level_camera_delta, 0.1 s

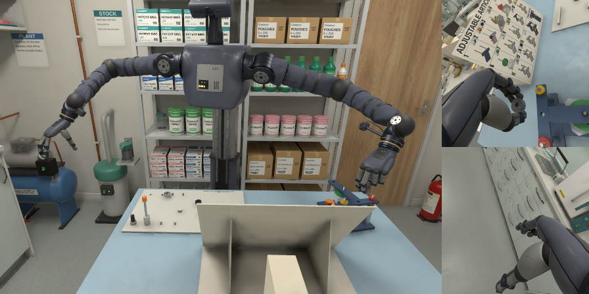R -675 430 1024, 0 100 0, -70 0 -71, 96, tips 15 -12 123, 21 106 124, 4 106 125, -13 107 122, -28 104 102. L 471 428 742, 0 100 2, 81 -1 59, 20, tips 16 -27 124, 24 -61 126, 6 -63 125, -10 -43 56, -22 -42 50. Base. Camera 615, 0 37 93, 100 -1 0

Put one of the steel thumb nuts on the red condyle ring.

R499500500t500500500 L539508525501489499485t501488497i499507498m500505498r500500500l501501500 B500500500
